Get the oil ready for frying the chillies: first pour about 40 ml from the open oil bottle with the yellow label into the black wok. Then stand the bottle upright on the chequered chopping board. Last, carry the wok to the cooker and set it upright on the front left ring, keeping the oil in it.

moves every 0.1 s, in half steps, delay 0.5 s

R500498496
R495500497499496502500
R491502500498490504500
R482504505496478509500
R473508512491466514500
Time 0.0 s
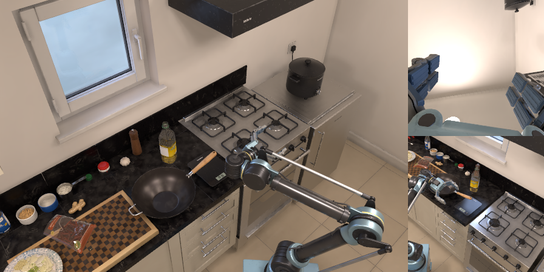C544 R576780533574507567440461570120

R459514521489454524500
R445520528486446535500
R433524531485442546500
R422528535484444554500
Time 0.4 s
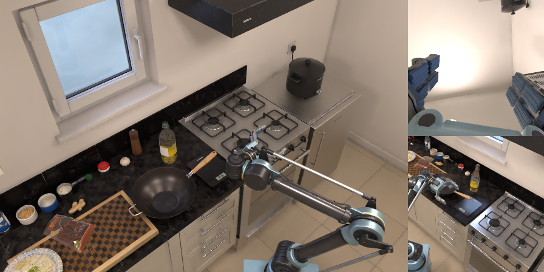C544 R575781534570509571437461567120

R414530537484452563500
R408532541485462570500
R404534546483474574500
R400536549483482576500
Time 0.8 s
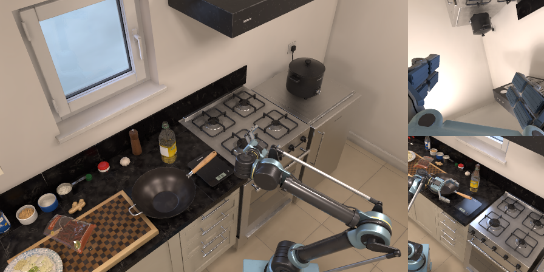C544 R566784539541526587427452549120

R399536550480492572500
R399536550475500568500
R397540551468506560500
R399542552461510555500
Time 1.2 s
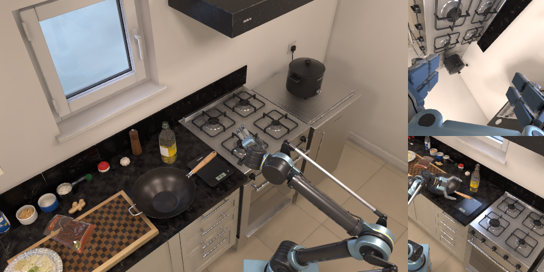C544 R549791548498544590441427535120

R399544552458514549500
R399544552453516544500
R399544552450516541500
R399544552447514537500
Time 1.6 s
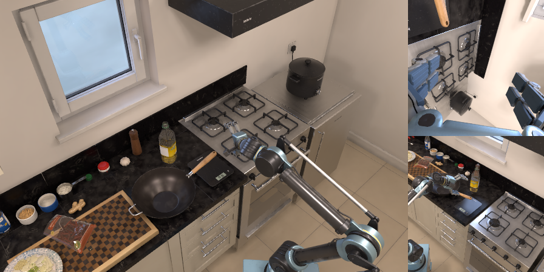C544 R529799559472551582480414547120

R399546552450514536500
R400546553452514537500
R401546551457514540500
R404544550461512541500
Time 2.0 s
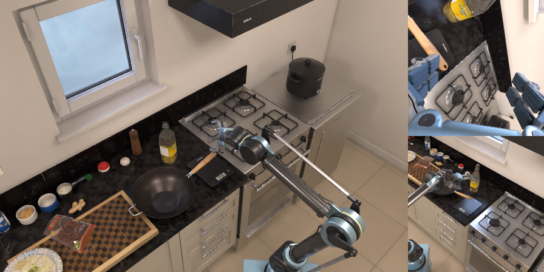C544 R509808570461563568513431571120

R415538545469512539500
R430530538478510534500
R448522527486508526500
R465514519491506520500
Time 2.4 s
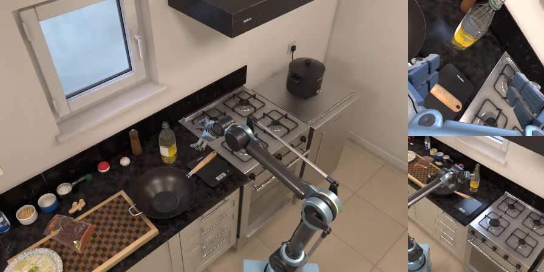C544 R486819582448571547538470588120

R481508509495504511500
R492502503
hold
hold
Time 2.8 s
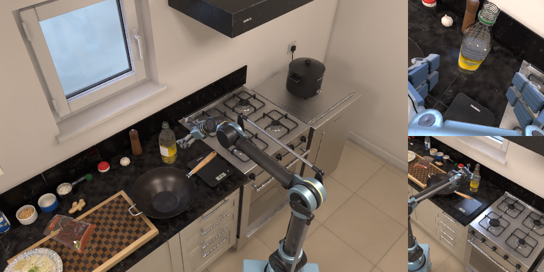C544 R473825589436566539548494588120

hold
hold
hold
R500496496
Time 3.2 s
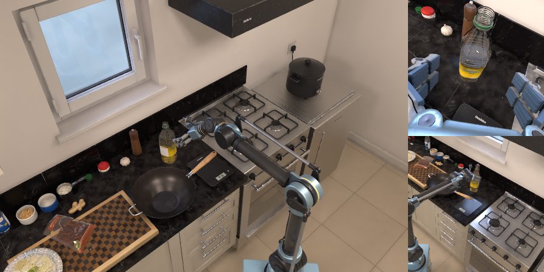C544 R469827592433563539550500587120

hold
hold
hold
R491504500
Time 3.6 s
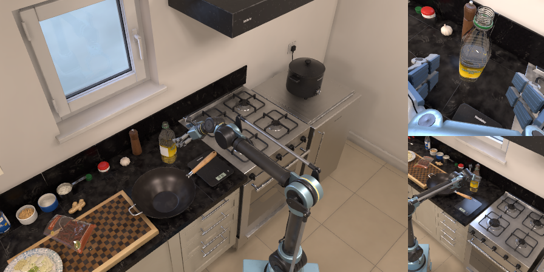C544 R469827592433563539550500587120

R482514505500498500500
R470528513
R460540519500498500500
R450548523500498500500
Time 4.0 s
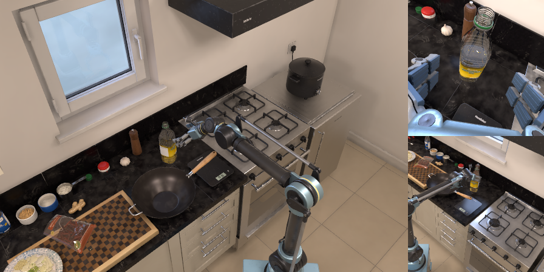C544 R469827591433563539550500587120

R447552524500496500500
R447552524
R451550526500498500500
R455544521500498500500
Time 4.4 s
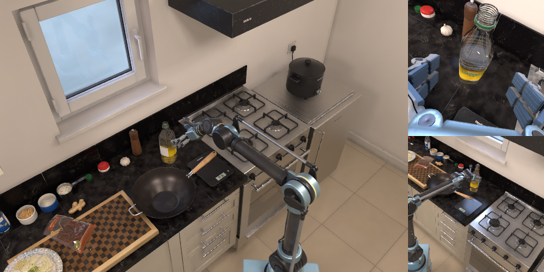C544 R465831593432563538549500587120

R461538517
R470526513
R478518510500500500487
R488508503
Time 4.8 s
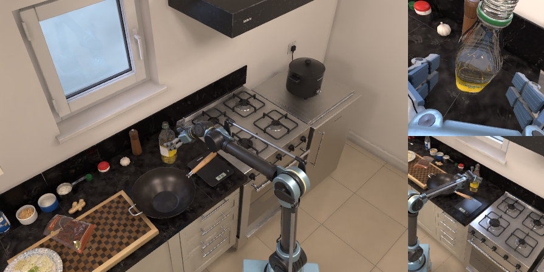C544 R454842599431563537547500588120

R493504501
hold
hold
R501496498500500500467
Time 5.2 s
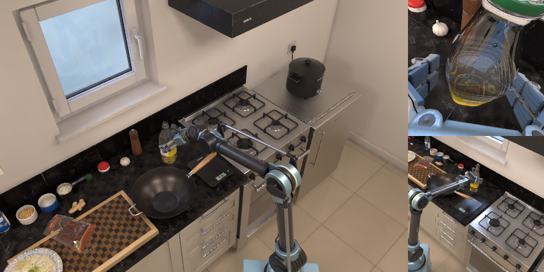C544 R447849603431563536546500589120

hold
R499498497
hold
R499500497501500498490
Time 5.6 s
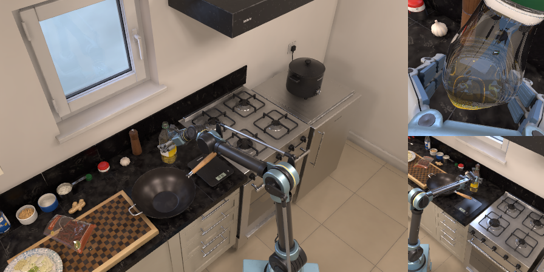C544 R446851604431563536546500589107

hold
R500500500500500500500
hold
hold
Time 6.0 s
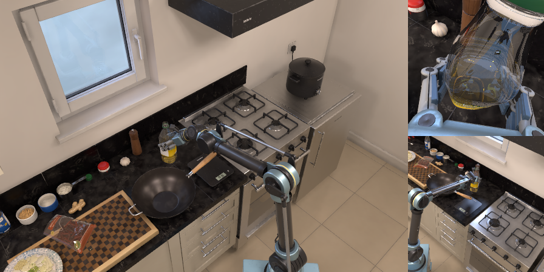C544 R446850603431563536546500589077

hold
R499490497500500500490
R499476497
R499452497
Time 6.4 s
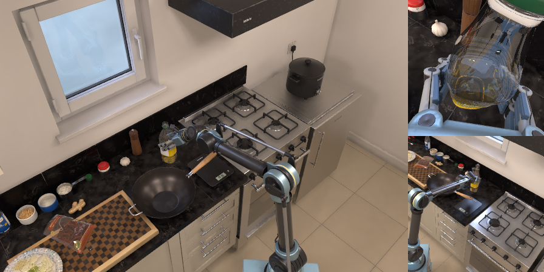C544 R446850603431563536546500589074

R501430498
R502408496
R501398494502500501504
R494402484498502504500
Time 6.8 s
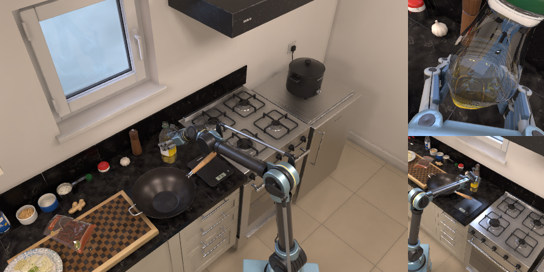C544 R446849604431563536546500589072

R489416471493506506500
R483434450487512509500
R478452433482514511500
R470470418474516512500
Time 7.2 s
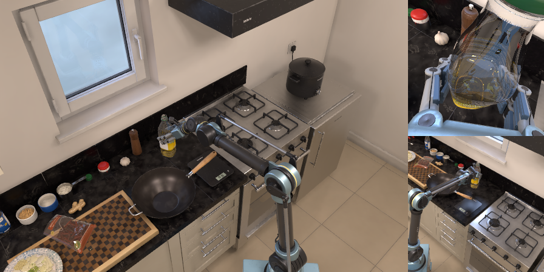C544 R446835604431564535546500589072

R471480411472518513500
R468484408469520514500
R470486409469520514500
R469488411469520514500
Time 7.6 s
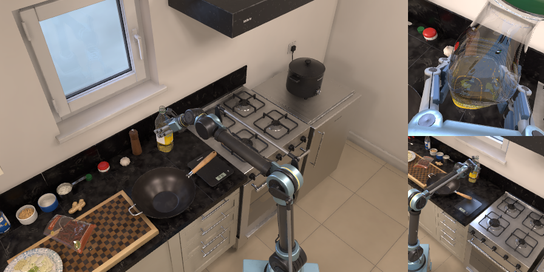C544 R444820597431563535551508586072

R469488411470520513500
R469488411468518512500
R469488411467518514500
R470496409467520514492
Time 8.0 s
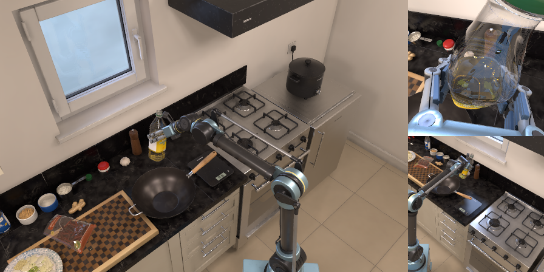C544 R437817577429563531561533572073

R469504406468520512500
R467518405468518512500
R468528403466518511500
R467540401466518511500
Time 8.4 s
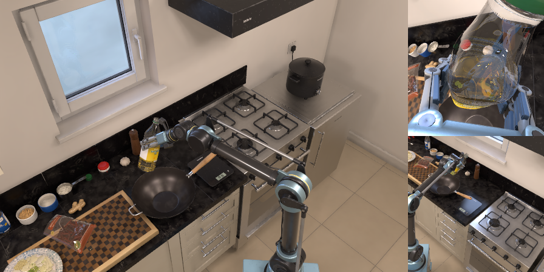C544 R431815562428564528566550556073

R467546399465518510500
R467550401465518510500
R468550403465518508500
R470550409467516509500
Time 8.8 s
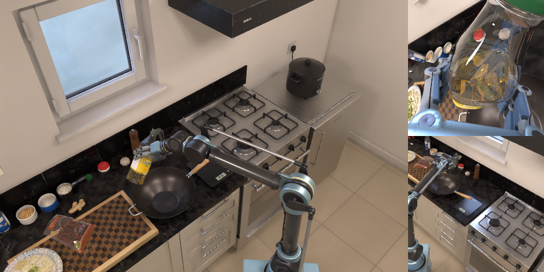C544 R424819541426563524567567531073

R472550417468516507500
R479544431471514506500
R481538445473512505500
R489526462480508504500
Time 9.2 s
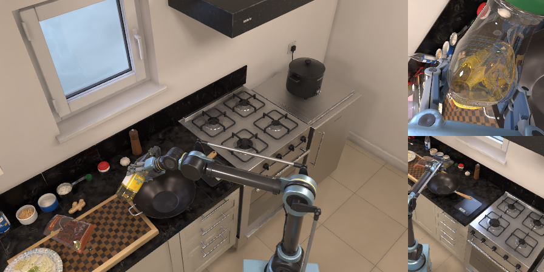C544 R418828524425563520565575508073

R493516477488504503500
R500504487495502502500
hold
hold
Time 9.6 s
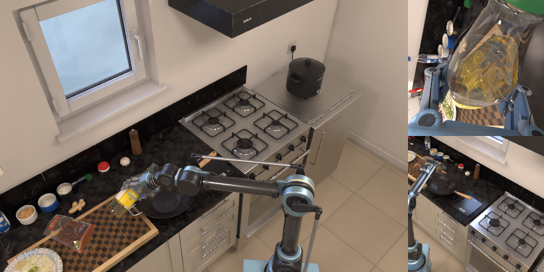C544 R412839507424563515561578483073

hold
R500496496490506502500
R500496496482512505500
R501496498480516506500
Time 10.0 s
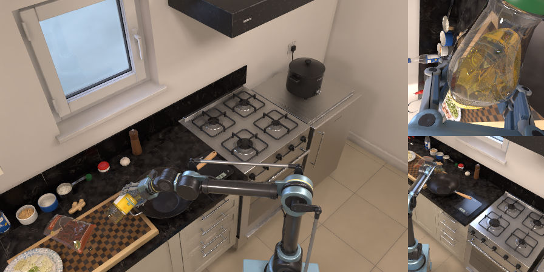C544 R411842504424563514559577477073

R501496498480516506500
R502496496478516505500
R500496496480516504500
R502496496483514503500
